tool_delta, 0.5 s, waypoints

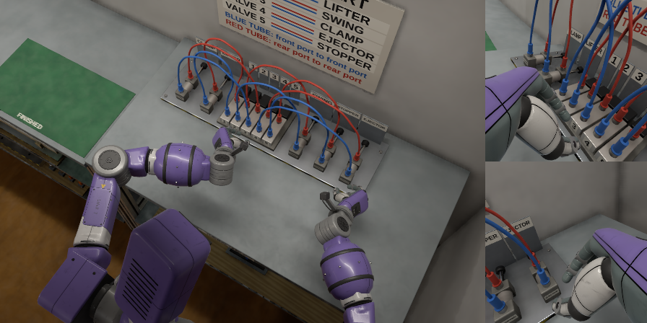R 254 1363 569, -18 72 67, 97 2 24, 13, tips 15 27 124, 15 67 125, 7 44 74, -10 40 66. L -42 1363 744, 56 72 41, 63 -4 -78, 13, tips 14 -27 124, 15 -67 126, 7 -43 74, -10 -40 66. Base. Camera 1482, -3 90 44, 100 3 0

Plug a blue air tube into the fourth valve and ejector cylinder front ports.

R493461469498502499500t499500500i499500501m500500500r500500499 L481508456475500531501t500500500i500500500m500500500r500500500 B500500500
